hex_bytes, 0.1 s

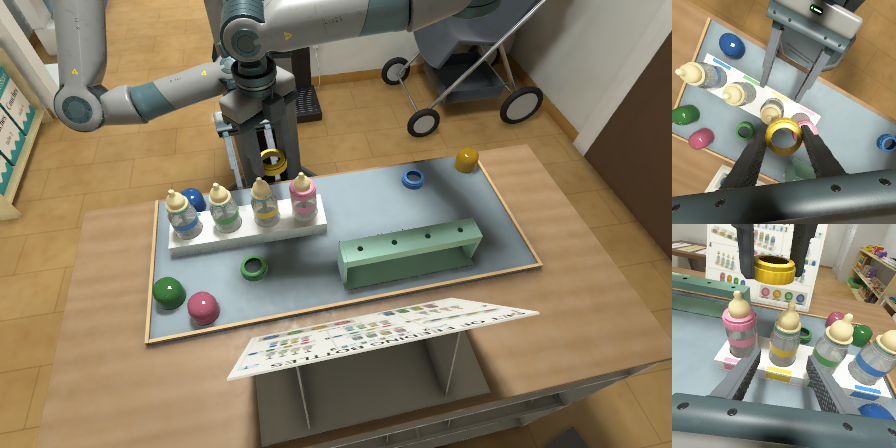R -173 656 610, 24 53 -81, -96 0 -28, 74. L -124 543 558, 1 100 1, 66 -1 75, 56. Base. Camera 764, 0 80 59, 100 -1 0

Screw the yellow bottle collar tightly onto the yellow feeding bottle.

8008077FF8008008006C18227D98588007FB7CAA2D800800800
